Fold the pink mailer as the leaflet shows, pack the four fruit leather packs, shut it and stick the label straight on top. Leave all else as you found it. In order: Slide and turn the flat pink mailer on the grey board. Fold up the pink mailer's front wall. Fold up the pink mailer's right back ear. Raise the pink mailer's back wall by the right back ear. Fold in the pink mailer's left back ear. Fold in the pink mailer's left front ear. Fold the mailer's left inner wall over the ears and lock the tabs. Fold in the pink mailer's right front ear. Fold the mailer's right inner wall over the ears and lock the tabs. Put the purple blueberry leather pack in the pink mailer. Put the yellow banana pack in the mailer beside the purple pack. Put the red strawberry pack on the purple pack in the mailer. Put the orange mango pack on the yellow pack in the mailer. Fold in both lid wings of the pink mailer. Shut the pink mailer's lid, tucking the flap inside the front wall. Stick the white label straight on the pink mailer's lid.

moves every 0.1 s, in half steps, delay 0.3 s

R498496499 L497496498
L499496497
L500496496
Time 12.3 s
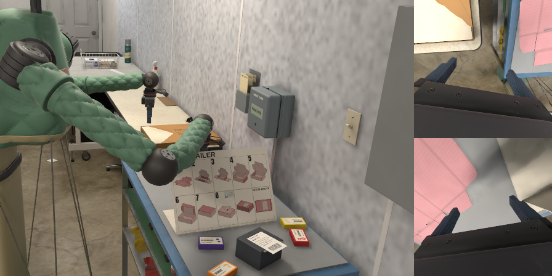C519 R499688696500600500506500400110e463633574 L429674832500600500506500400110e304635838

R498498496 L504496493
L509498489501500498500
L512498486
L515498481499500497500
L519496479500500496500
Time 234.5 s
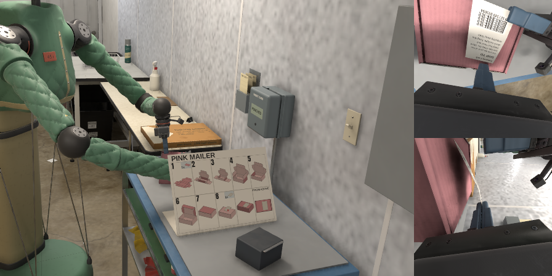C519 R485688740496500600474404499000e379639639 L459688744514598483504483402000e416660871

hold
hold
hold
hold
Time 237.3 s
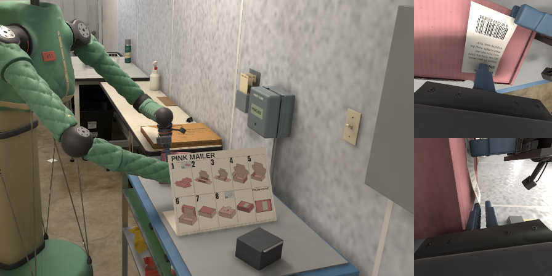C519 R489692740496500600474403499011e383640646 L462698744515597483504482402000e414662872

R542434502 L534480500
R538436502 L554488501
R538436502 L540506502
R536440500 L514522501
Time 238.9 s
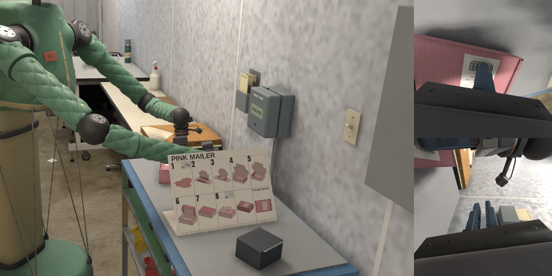C519 R507673741496500600474403499012e394629652 L481698745514597483504482402000e420658868

hold
hold
R496496500500500500540 L488470509500500500540
R496496498500500500540 L477432521500500500540
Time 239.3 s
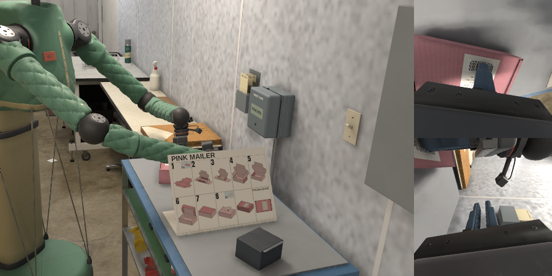C519 R507673741496500600474403499012e394629653 L481698745515597483504482402000e420658868

R496494498500500500540 L458422542500500500540
R494492498500500500540 L439438560500500500540
R494494500500500498540 L430450572500500500540
R494496500500500498527 L430454574500500500530e476468575
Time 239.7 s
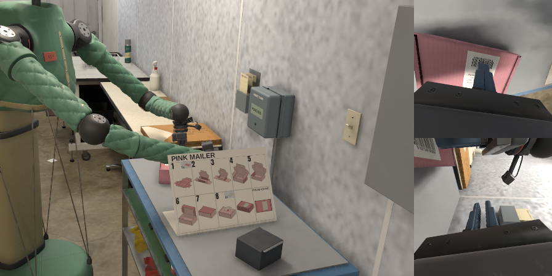C519 R507673741496500600474403499024e394629652 L478689748514597483504482402020e419655874

L430456574
L438458568
L458476540
L485490513502500500500
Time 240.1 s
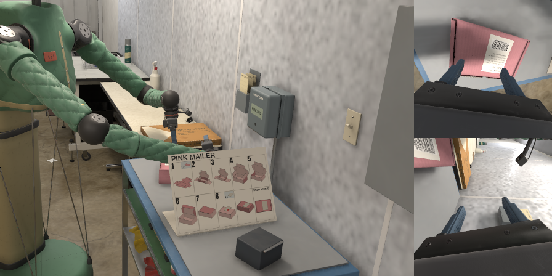C519 R507673741496500600474404499080e394629652 L464679764515597482504482402080e413648892

hold
L498498496
hold
hold
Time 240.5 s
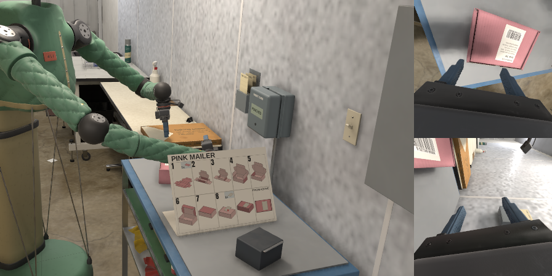C519 R507673741496500600474404499080e394629652 L457675771515597483504482402080e411645898

L496496502
hold
R496496498
R496496498
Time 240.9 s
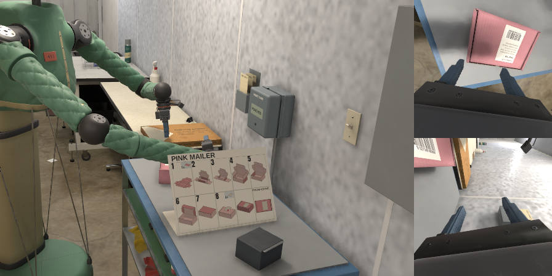C519 R507673741496500600474404499080e394629652 L457675771515597483504482402080e411645898

hold
hold
hold
hold
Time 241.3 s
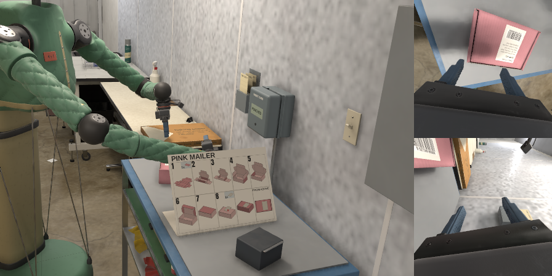C519 R507673741496500600474404499080e394629652 L457675772515597483504482402080e411645898

hold
hold
hold
hold
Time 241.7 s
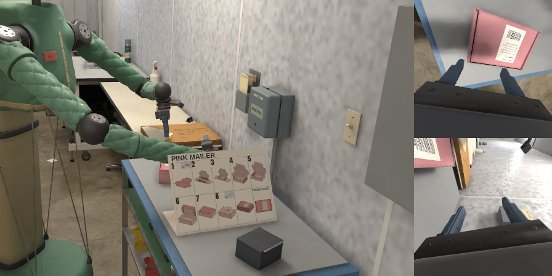C519 R507673741496500600474404499080e394629652 L457675772515597483504482402080e411645898

done
